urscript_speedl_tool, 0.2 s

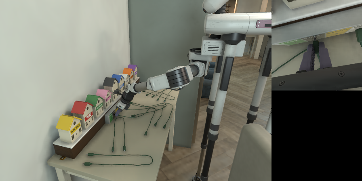R -142 602 1001, -47 87 16, 32 0 95, 12. Base. Camera 642, -1 40 92, 100 3 0

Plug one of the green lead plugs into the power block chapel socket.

speedl(in_tool([0.024, 0.001, 0.013, 0.00, 0.00, 0.00]), a=5)
rq_move(255)
set_base([0.000, 0.000, 0.00])
